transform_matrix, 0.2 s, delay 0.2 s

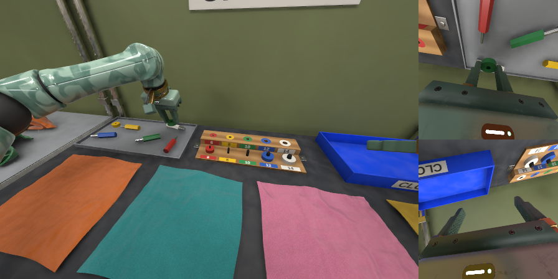R 645 -274 131, 74 34 -58, -37 93 8, 110. L 674 322 73, 34 3 -94, -8 100 0, 32. Base. Head 20 36. Camera 286 30 317, 76 28 -58, 34 -94 0
right matrix: -0.563 -0.367 0.740 0.645 -0.153 0.927 0.344 -0.274 -0.812 0.080 -0.578 0.131; gripper: 0.110
left matrix: -0.936 -0.077 0.343 0.674 -0.071 0.997 0.029 0.322 -0.344 0.003 -0.939 0.073; gripper: 0.032
base: 0.000 0.000 0.000
head: 0.351 0.622

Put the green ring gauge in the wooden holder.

right matrix: -0.563 -0.367 0.740 0.645 -0.152 0.927 0.344 -0.274 -0.812 0.081 -0.578 0.130
left matrix: -0.938 -0.036 0.344 0.665 -0.033 0.999 0.015 0.218 -0.344 0.002 -0.939 0.073; gripper: 0.022
